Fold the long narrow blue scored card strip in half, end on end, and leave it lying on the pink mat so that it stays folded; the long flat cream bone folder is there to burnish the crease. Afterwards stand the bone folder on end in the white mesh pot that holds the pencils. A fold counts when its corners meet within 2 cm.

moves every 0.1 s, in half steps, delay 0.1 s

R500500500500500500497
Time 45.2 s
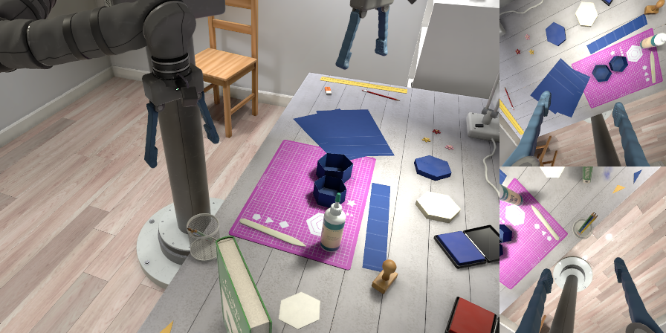C538 R466615407500600500418500443124e384563421 L568595474500600500418500443124e585547554

R503502500500502497500 L501504496499498499500
R506504500501506496486 L503510489497496497494
R514510500501512490500 L504520476496490493500
R525518499501520484474 L508530463494486492494
R535526501501528479500 L509540450491480489500
R544530500501532473487 L511550442488476486494
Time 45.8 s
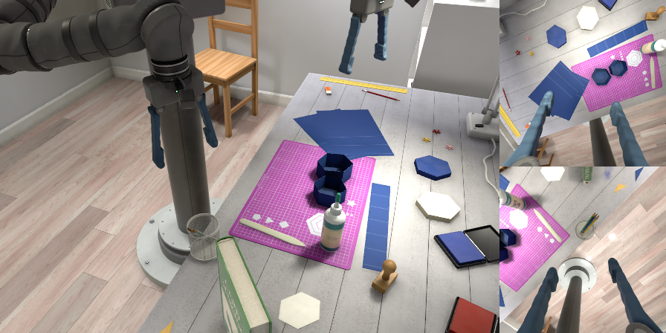C538 R468616407506600500414505449098e383566422 L569598470504600498421501438112e585549550

R547532500501536470500 L514558433487474482500
R547534500501538470487 L514560428485472481494
R547534500501538470500 L514564425484470479500
R548534499501538470487 L515564423484470479494
R548532499501538467500 L515564423484470479500
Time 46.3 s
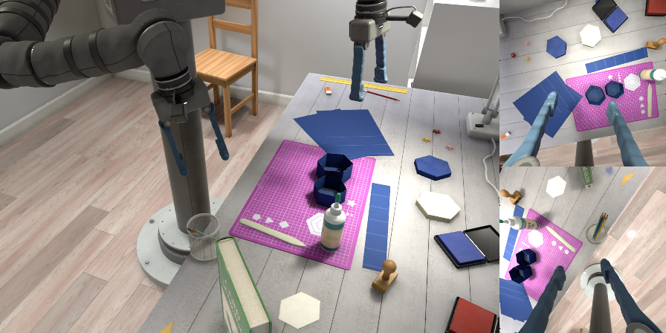C538 R477622407523597498407521470073e381574425 L572609457515599492433504426100e582555543

R548532499501538467486 L515564420484470479493
R548532499501538467500e488562533 L515568420484470479500
R548532499502538469487 L514570419484472479494
R548534499502538469500 L514572419484474482500
R547534497501538470487 L514574419485476483500
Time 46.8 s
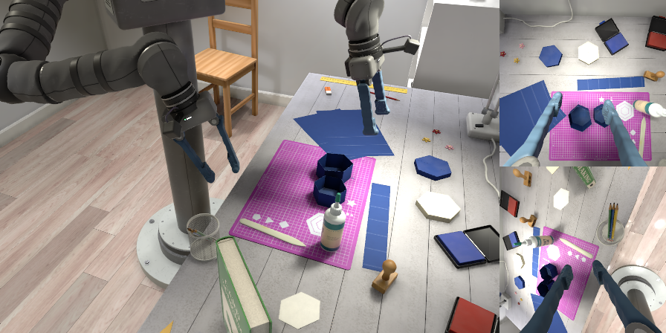C538 R487630407543590489410543498034e379587432 L575624440532594487453504412081e575565528

R545532499499538469500 L512578420487478485500
R545532499499538469487 L509580421488482486500
R547534497501538467500 L507582421491486489500
R548538496502538469492 L507584423494490492500
R554552493502536472500 L504584426496494493500
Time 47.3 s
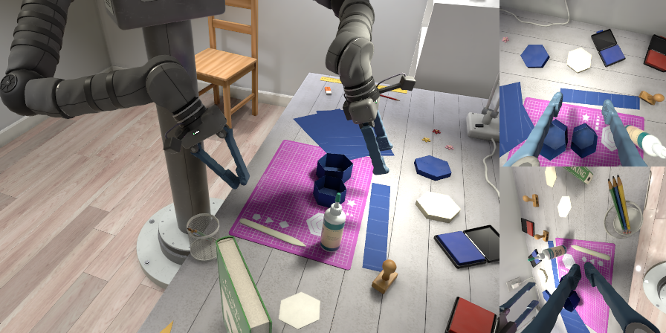C538 R497636406556579477423560521002e380599440 L577639424542590486465501406081e562573514

R558568486501532476500 L503584431496496496500
R559584482498524482500 L501578435
R557594477498516487500 L503570442
R548586479 L502556452
R535568484 L502544463
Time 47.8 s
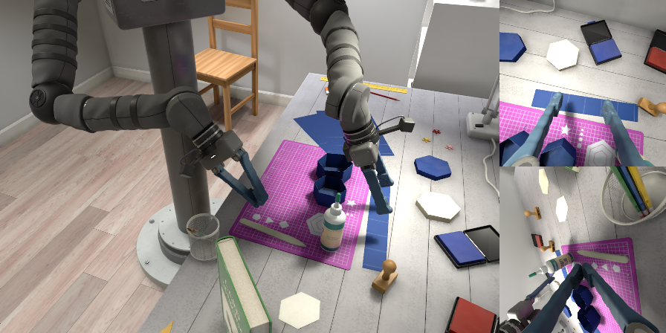C538 R507649403561572467437570534000e387608448 L577654412544589486468501405081e549577502

R521544490 L501528476
L500514486
hold
hold
hold
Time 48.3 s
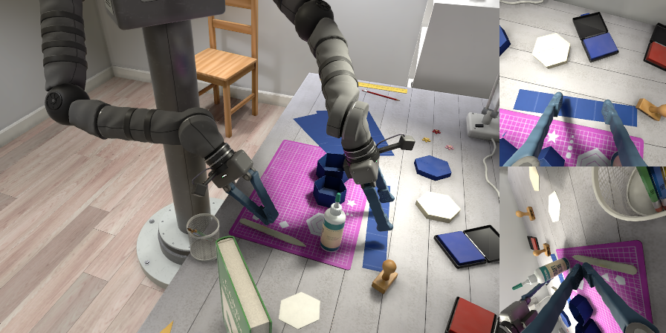C538 R512658401562571466438571534000e392610451 L578660407544588485468500405081e540577496

hold
R500508500e500496497 L499510501
R500514500 L497520503
R500520500 L494528503
R500522500 L493528504
L494522503
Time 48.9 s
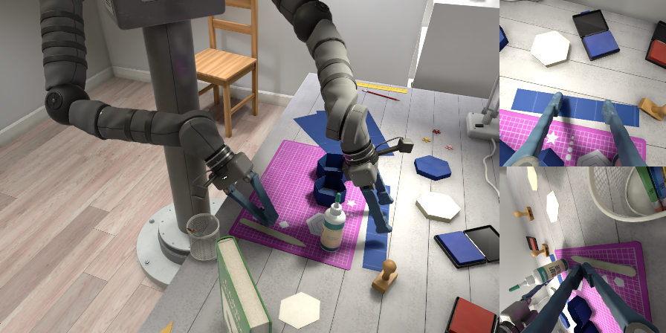C538 R512660401562571466438571534000e392610451 L577662407544588485468500405081e539578496

R500510500
hold
hold
hold
hold
L500504500
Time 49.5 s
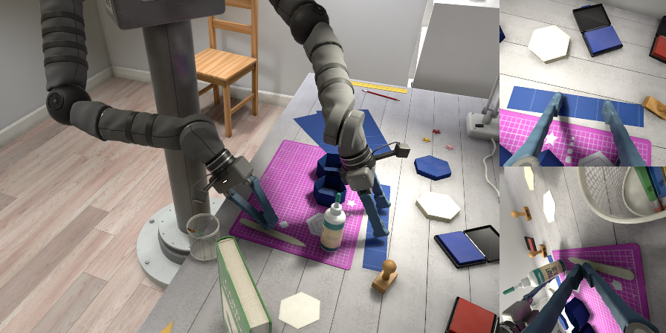C538 R512662401562571466438571534000e393610451 L577665407544588485468500405081e538579495

L500510500
L500514500
L500516500
L500514500
L500514500
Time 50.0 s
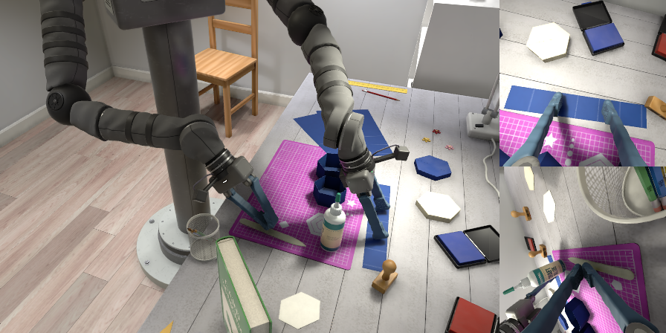C538 R512662401562571466438571534000e393610451 L577667407544588485468500405081e536580494

L500500500500500500497
L500500500500500500508
hold
hold
hold
